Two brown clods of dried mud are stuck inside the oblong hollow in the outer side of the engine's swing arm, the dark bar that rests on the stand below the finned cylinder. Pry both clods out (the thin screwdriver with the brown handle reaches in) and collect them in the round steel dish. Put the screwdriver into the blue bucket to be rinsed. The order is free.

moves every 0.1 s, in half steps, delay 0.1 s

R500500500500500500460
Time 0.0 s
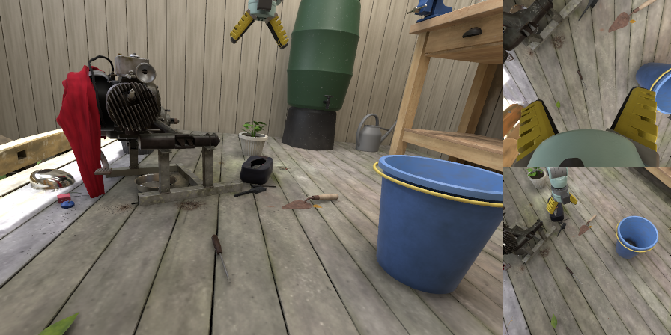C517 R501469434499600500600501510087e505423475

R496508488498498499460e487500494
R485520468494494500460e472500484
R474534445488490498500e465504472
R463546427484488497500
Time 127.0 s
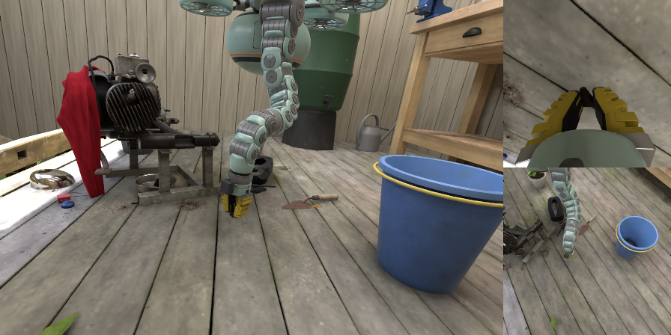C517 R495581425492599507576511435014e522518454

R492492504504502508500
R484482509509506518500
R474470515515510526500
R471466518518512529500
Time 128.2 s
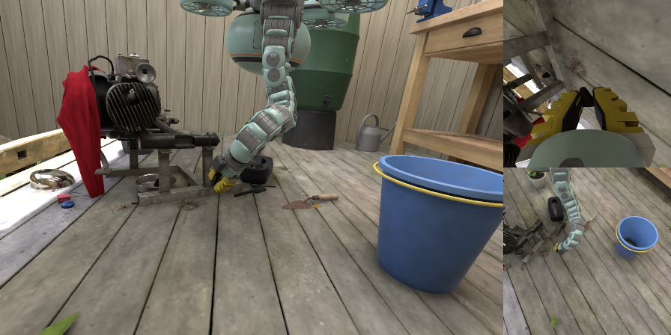C517 R480563434450578538546561435014e524517450

R454444531528496528500e508496490
R452442530530494529500e503500497
R449438534528492528500e501502503
R446436537528492528500e501504509
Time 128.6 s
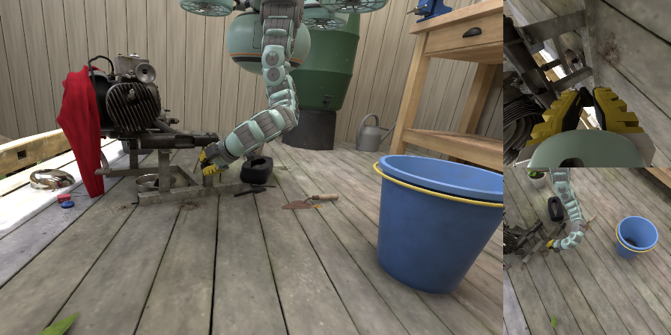C517 R470552440435558550533580450014e525516449

R444434542527488528500e504502518
R444432542527486528500e501506528
R448436542521484526500e498510539
R453442539516482522500e499508542
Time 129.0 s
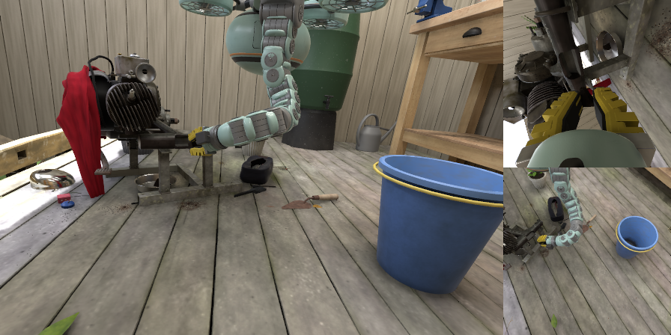C517 R459539448423535553519593468014e526517452

R455448540513482519500e518492527
R459452541508478515500e535476514
R462458544504472512500e542468512
R467462548499470508500e536466518
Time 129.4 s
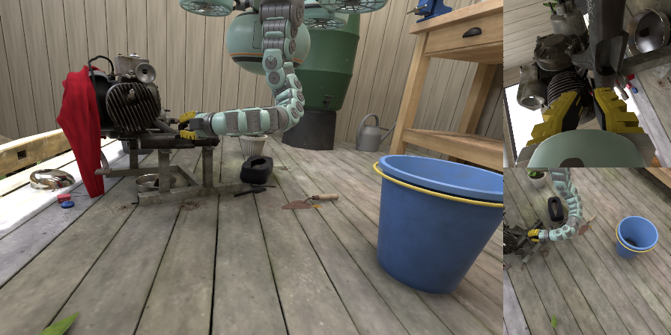C517 R450528456413519546510597478014e528515457

R470470551496468507500e525470519
R475476551492468506500e518472516
R480486548489472503500e509472505
R483490545487476500500
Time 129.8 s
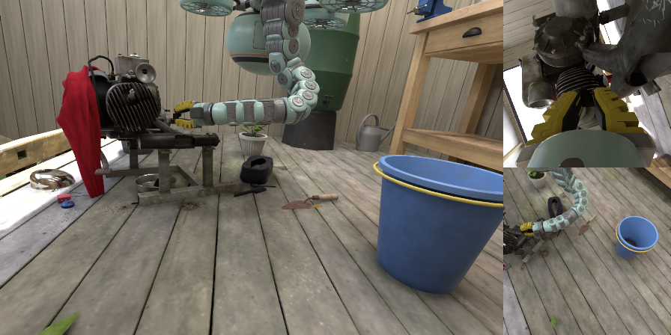C517 R443521466405515527510597479014e534509459

R484492543487478500500
R485498544486480497500e459474472
R487504551487484496500e448484479
R489510553486486491500e437496487
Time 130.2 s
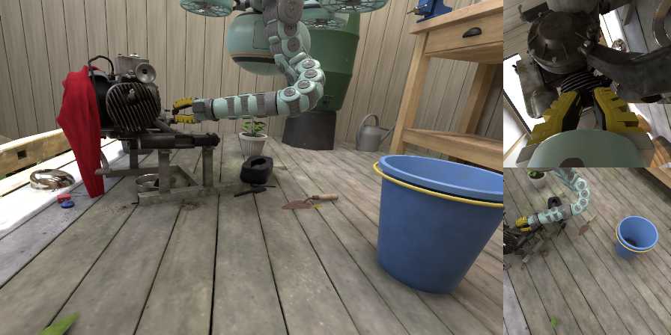C517 R440520475402518512514596474014e530503456

R488514555486488491500e431506498
R489520558488488485500e429514512
R490532562489488475500e424524532
R491544565490490467500e427528547
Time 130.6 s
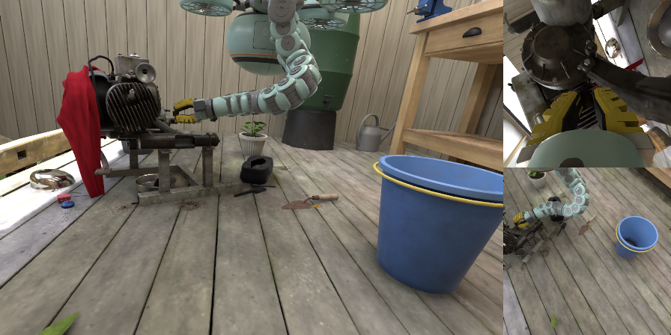C517 R438523485403525502523592469014e517504455

R489560558491490463500e434532558
R486572548489488463500e439530562
R486580535487488462500e453534566
R485580520487486464500e472538573
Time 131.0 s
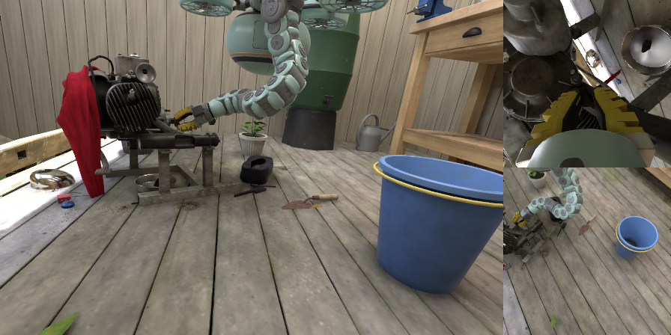C517 R435535497412547493546582466014e504510465

R483580507485486463500e482538574
R484578499485488463500e482530574
R482574496485488463500e477522570
R484570492485490463500e471516568
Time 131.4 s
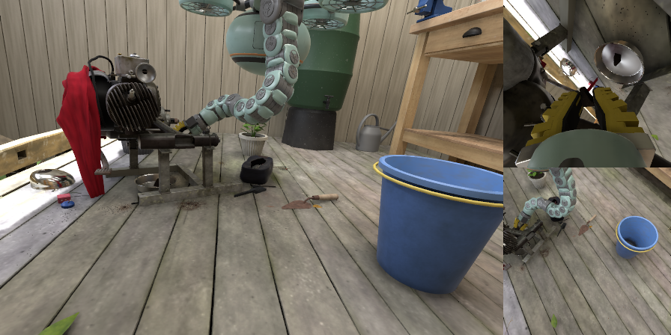C517 R432551499427566480568564464014e499517479

R482566490485490463500e463510568
R481562487485492463500e456504563
R482558485485494463500e447496558
R484556484487500464500e445492545
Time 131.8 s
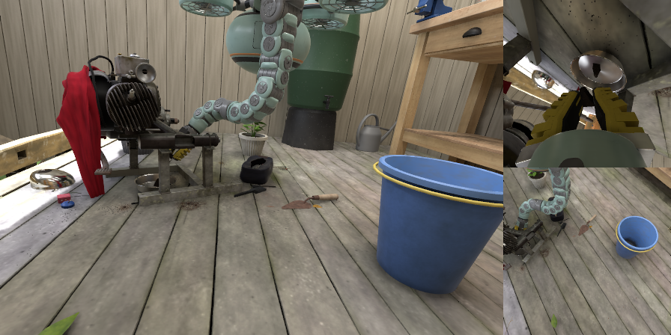C517 R429565498448579469584541464014e492519493

R488550485492510468500e451492526
R492540487496518473500e463494509
R495520490e481498500
hold
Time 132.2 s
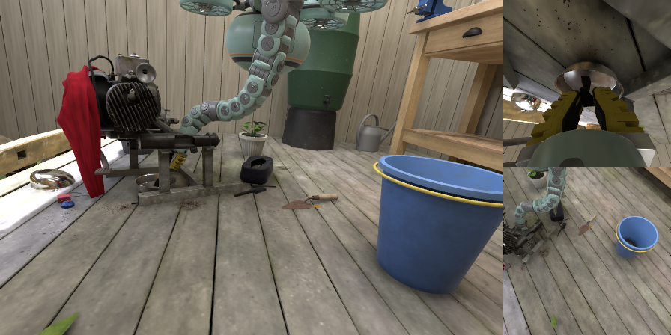C517 R426576496464587465589519458014e482518499

hold
R500500500500500500500
R500500500501502498500
R497506495500512494500
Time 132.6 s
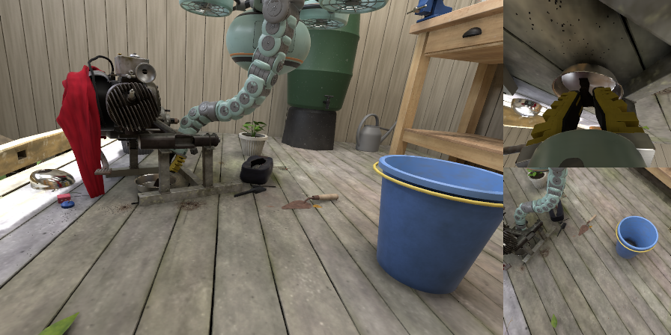C517 R426576495465587466588518456014e481518499

R499514489497526489500
R501520484497534484500
R503520484497538482500
R501522485497538482500
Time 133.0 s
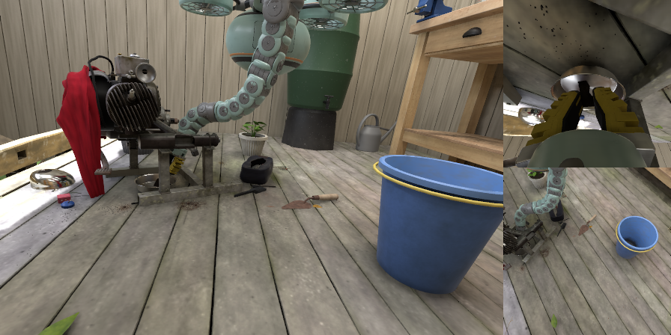C517 R426579493467589470582511443014e481518497

R500524487497538484500
R497524489498532487500
R497524491500528487500
R500518494501518492500
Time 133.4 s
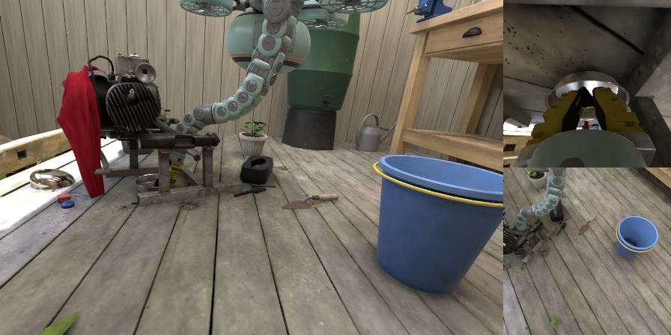C517 R426583490470592476566502424014e478519493

hold
hold
hold
hold
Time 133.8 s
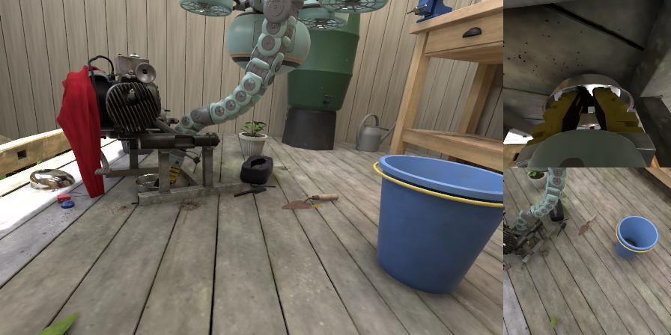C517 R426586489471593478559499419014e477519492

hold
hold
R497500501
hold
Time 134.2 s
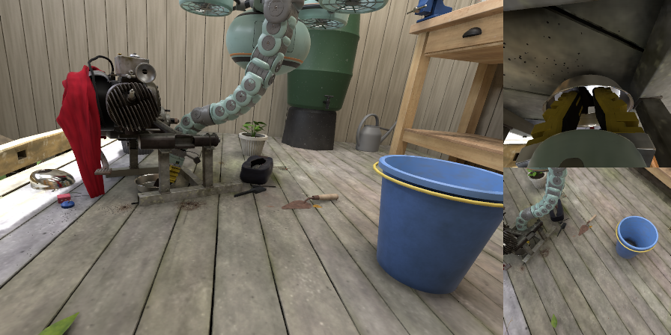C517 R426586489471593478559500420014e477519492

hold
hold
hold
R501502498
R500506500
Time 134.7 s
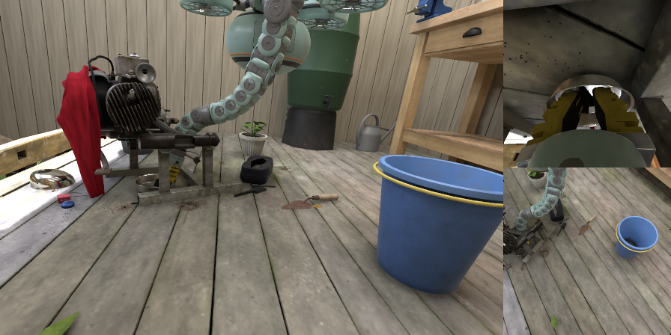C517 R426586490471593478559500420014e477518492

R500508500
R500508500
R500508500
R500506500
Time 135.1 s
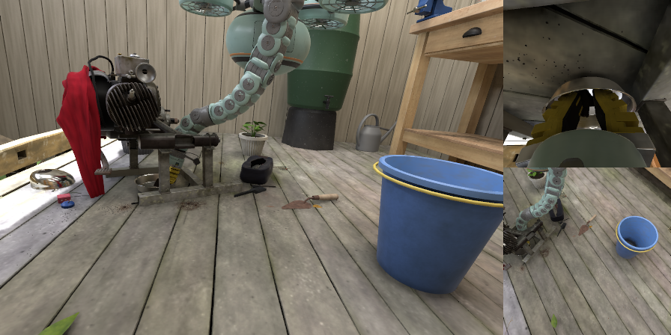C517 R425587490471593478559500420014e476519492

R500500500
hold
hold
hold
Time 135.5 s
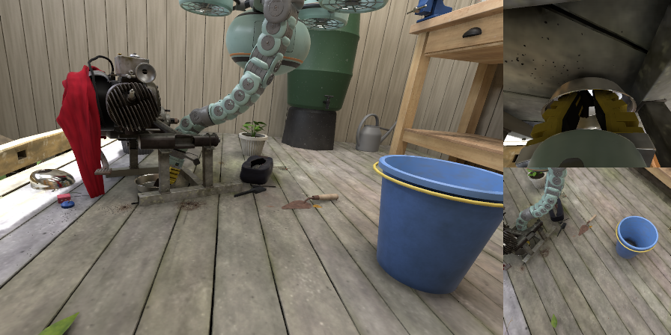C517 R425587489471593478559500420014e476519492

hold
hold
R500500500500500500519
hold
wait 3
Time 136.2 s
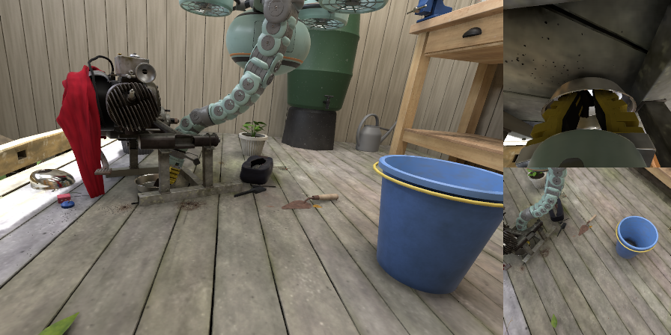C517 R425587489471593478559499420016e476518492

hold
R502500501
hold
hold
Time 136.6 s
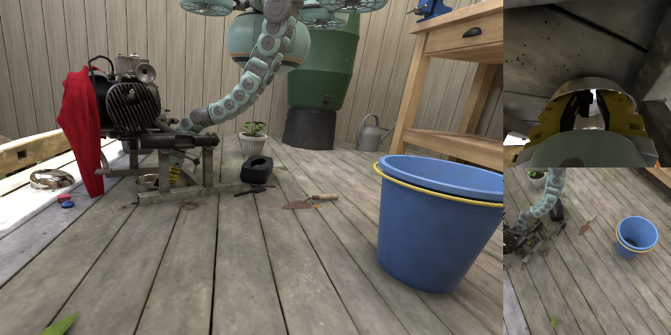C517 R425587490471593478559500420028e476518492

hold
hold
hold
R504500501
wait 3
R503484505499494502500
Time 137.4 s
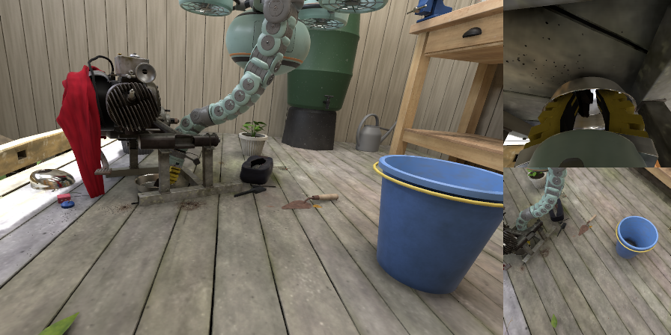C517 R425587490471593478559500420028e476519492

R503466509500486506500
R502460513503476511500
R502464513501468515500
R496472511501472515500
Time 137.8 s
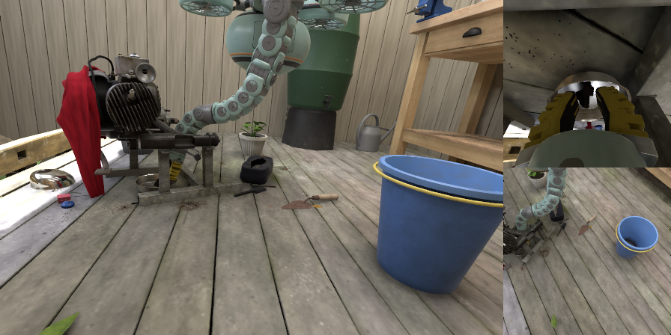C517 R426582491470592476566502425028e480519493

R498486506499484508500
R497498501
hold
hold
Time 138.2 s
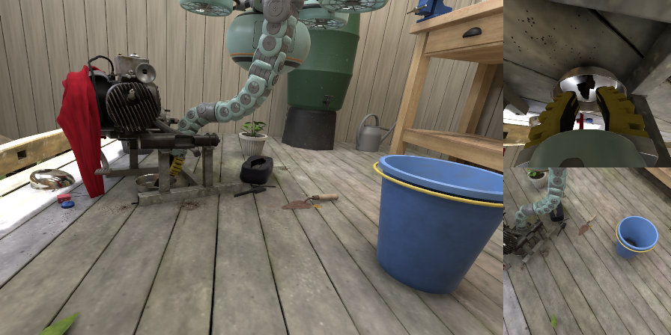C517 R426579493467590473575507434028e481518495

hold
R501496503501492504500
R501490504501482509500
R499484508502472513500
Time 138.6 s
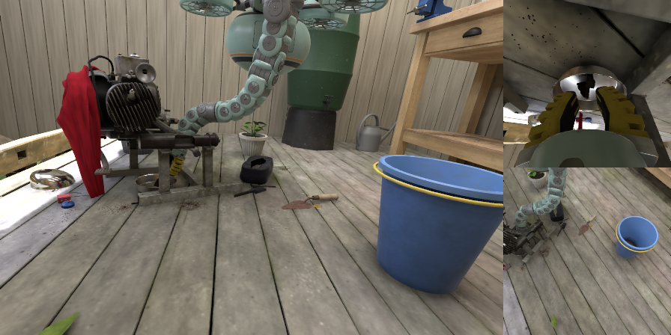C517 R426578493467590472577508437028e481518495

R499480508503468518500
R499478508504466520500
R503474509503468522500
R506464513506476525500
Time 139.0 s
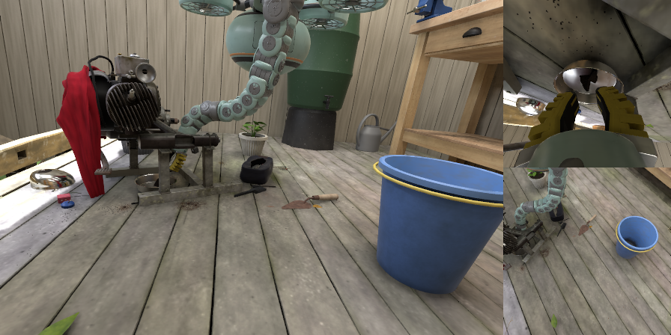C517 R426574494463586466587520455028e483518498

R510454514511486531500
R513446513513498536500
R518442510513504536500
R518436510513510536500
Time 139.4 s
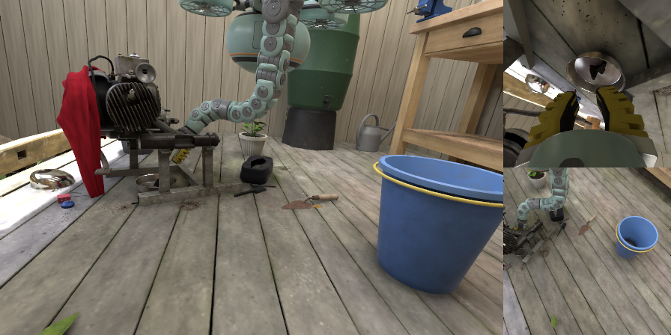C517 R428564497448579469584541464028e493519499

R516432509513510536500
R515430505513512536500e572496480
R515424505515512539500e569494477
R516420497515514539500
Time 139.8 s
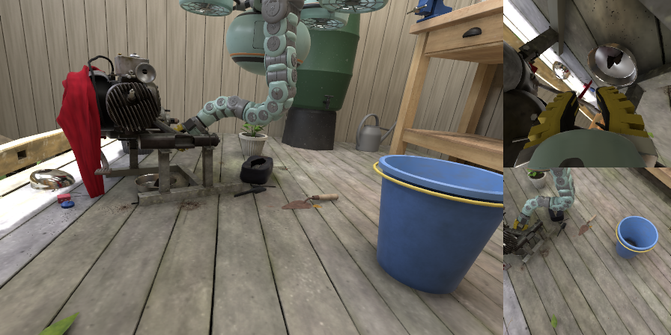C517 R432550499428567481568564465028e507519494

R518418491513514538500
R516420478511514537500
R511418468508512539500
R507426454508512540500e542492436
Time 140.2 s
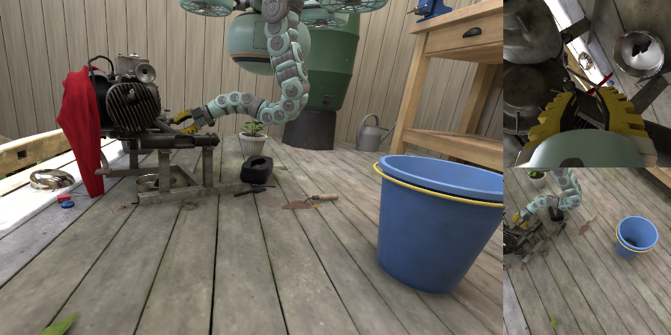C517 R436535496412548493547581466028e519517487

R506438443506512540500e540494431
R506458443506510532500e532492435
R509474448508508521500e527488446
R509482454508510515500e520480446
